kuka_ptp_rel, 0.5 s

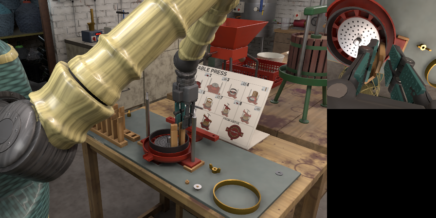R joints 138 28 27 113 -55 -48 58, 685 -199 171, 0 1 -100, -20 -98 -1, 23. Torso joints 632. Base. Camera -211 -692 652, 77 50 -39, 55 -84 0

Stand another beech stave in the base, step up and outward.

PTP_REL {A1 2.92, A2 -1.36, A3 3.29, A4 -0.26, A5 3.58, A6 -3.84, A7 0.69}
